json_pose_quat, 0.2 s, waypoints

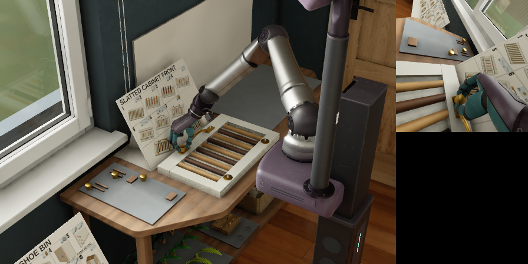R 593 -81 56, -1 0 -100, 65 76 -1, 18, tips 15 29 125, 24 62 125, 6 62 126, -10 40 61, -21 40 55. Base. Camera -540 1453 1382, 47 -69 -55, -83 -56 -1
{"arm": {"position": [0.593, -0.081, 0.056], "rotation": [0.005, -0.347, -0.938, 0.001], "gripper": 0.018, "thumb": [0.015, 0.029, 0.125], "index": [0.024, 0.062, 0.125], "middle": [0.006, 0.062, 0.126], "ring": [-0.010, 0.040, 0.061], "little": [-0.021, 0.040, 0.055]}, "base": [0.000, 0.000, 0.000]}

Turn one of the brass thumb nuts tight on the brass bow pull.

{"arm": {"position": [0.593, -0.082, 0.057], "rotation": [0.002, -0.620, -0.785, 0.002], "gripper": 0.003, "thumb": [0.016, 0.044, 0.121], "index": [0.023, 0.057, 0.124], "middle": [0.006, 0.055, 0.123], "ring": [-0.010, 0.040, 0.059], "little": [-0.021, 0.040, 0.053]}}
